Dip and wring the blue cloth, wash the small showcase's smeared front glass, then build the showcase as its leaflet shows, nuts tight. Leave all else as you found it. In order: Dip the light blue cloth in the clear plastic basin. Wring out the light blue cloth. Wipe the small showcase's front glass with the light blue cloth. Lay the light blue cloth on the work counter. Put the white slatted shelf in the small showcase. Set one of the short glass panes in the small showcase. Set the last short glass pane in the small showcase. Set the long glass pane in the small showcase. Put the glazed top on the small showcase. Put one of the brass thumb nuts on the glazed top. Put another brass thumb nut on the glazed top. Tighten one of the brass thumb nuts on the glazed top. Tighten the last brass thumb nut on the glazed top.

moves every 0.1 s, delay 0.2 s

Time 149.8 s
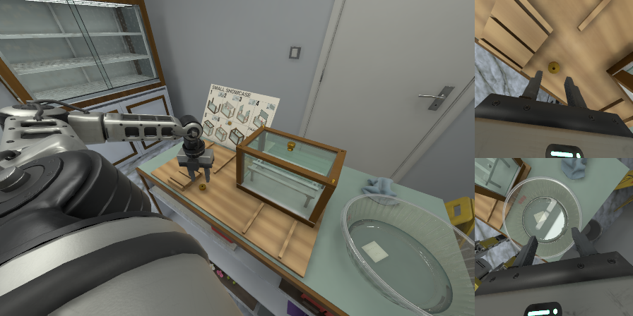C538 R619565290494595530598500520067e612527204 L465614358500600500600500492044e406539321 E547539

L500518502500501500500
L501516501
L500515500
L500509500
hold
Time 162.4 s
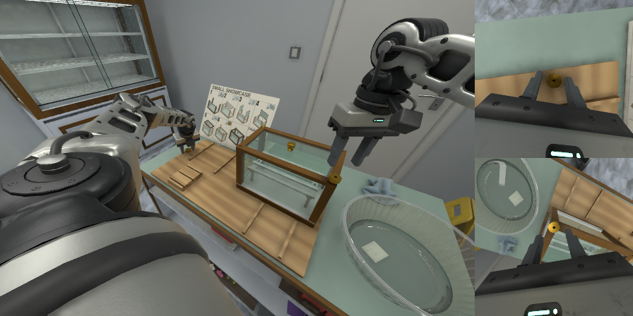C538 R559562322500600500400500498044e577521254 L435626422480594528582500558044e437542342 E547539

L500500500500500500460
L500500500500500500467
L500500500
hold
hold
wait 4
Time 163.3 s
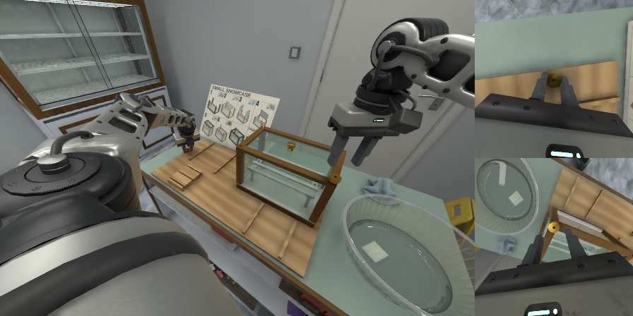C538 R559562322500600500400500498044e577521254 L435626422480594528582500558025e437542342 E547539

L503486496
L509472492500499500500
L519465489499495500500
L529466489499491500500
L536468489500489500500
L539468489500488500500
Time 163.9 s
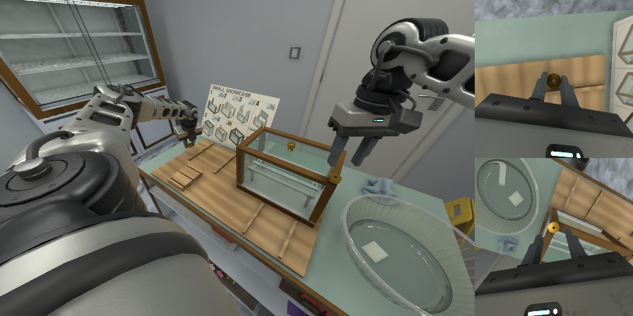C538 R559561322500600500400500498044e577521254 L441614419479594527579500562025e432537341 E547539

L540467489500488500500
L540467488499488500500
L540468488499487500500e520485506
L540468488500487500500
L540467489500487500500
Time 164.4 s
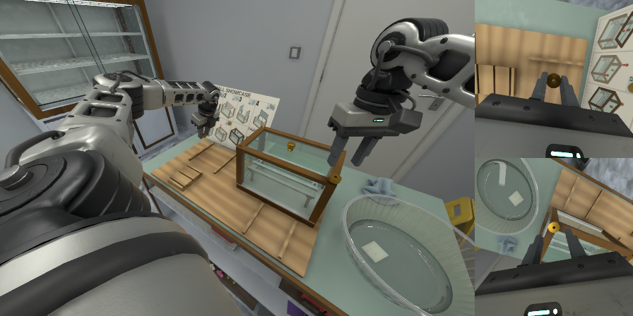C538 R559562322500600500400500498044e577521254 L462596413474594521563500577025e435531342 E547539

L540467488500488500500
L540468488500488500500
L540468488499488500500
L540468489499488500500
L541469488500487500500
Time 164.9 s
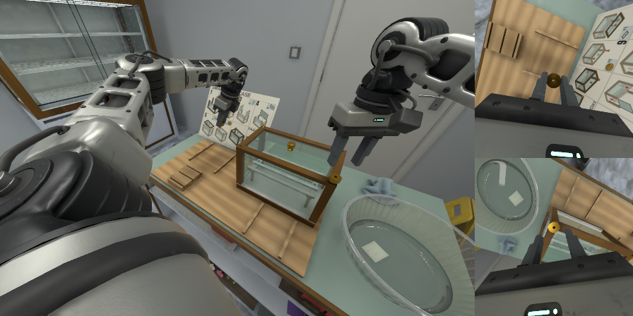C538 R559561322500600500400500498044e577521254 L483579406469594515543500590025e449523345 E547539

L543475487500487500500
L545481487500488500500
L547489486500489500500
L547496485500489500500
L541503487500491501500
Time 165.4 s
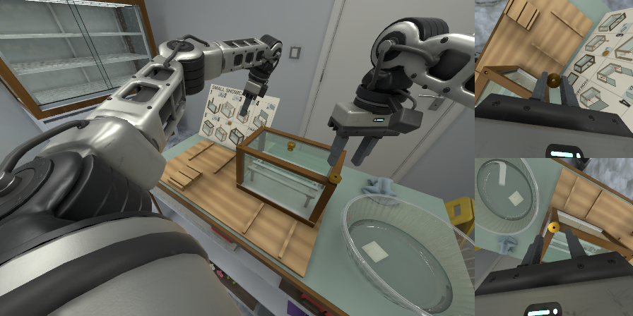C538 R559561322500600500400500498044e577521254 L507565399467594507521500598025e471518345 E547539

L532507490500493500500
L517505494
hold
hold
hold
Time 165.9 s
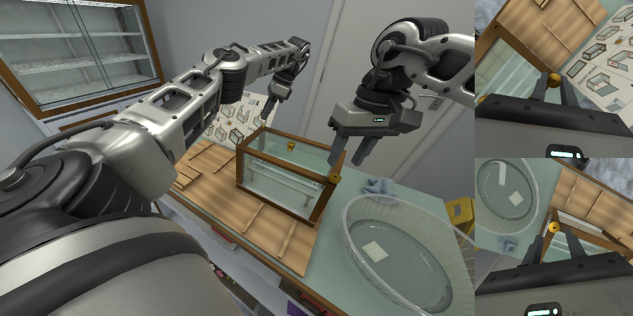C538 R559561322500600500400500498044e577521254 L523566394466594502509501600025e492520340 E547539

hold
hold
L500500500
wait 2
R500510500 L500506500
R500521500 L501512501
R500524501 L501514501
R500522501 L501511500
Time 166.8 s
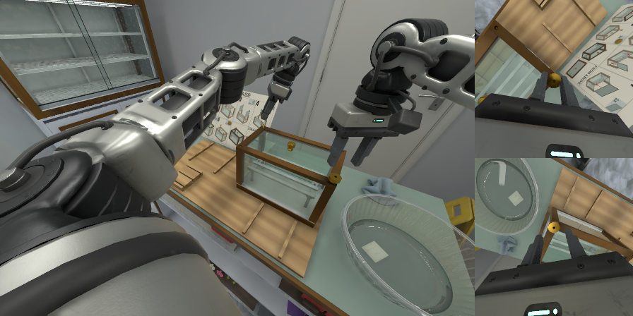C538 R559563322500600500400500498044e578521254 L523567394466594503509501600025e492521341 E547539

R500519500 L500509500
R500516500500500500460 L499507500
R500510500500500500460 L499507500
R500504499500500500460 L500506500
R500501500500500500490
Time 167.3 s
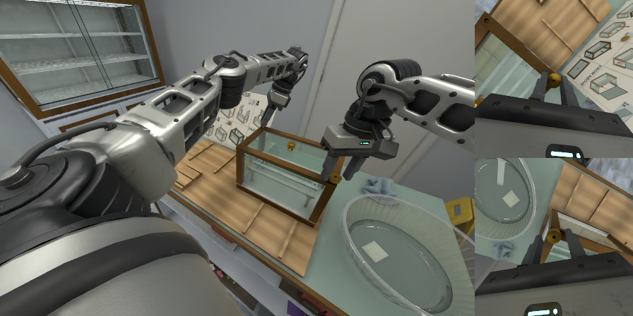C538 R559574322500600500400500498043e579527254 L523573394466594502509501600025e491523341 E547539

R500501500500500500490
R500501500500500500490
R500502500
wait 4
L500502500500500501517
hold
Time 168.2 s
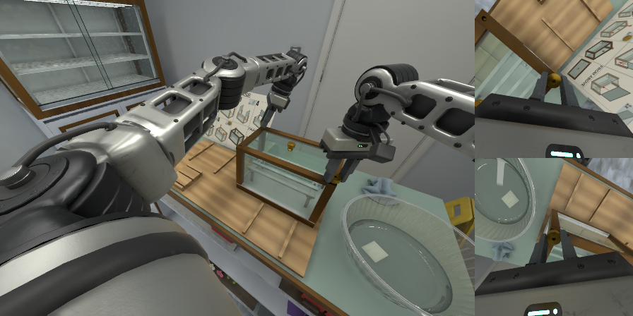C538 R559575322500600500400500499025e579528254 L523574394467594502509501600025e491524342 E547539

hold
hold
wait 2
L500500501500497496500
L500499501500494490500
L500499500500491486500
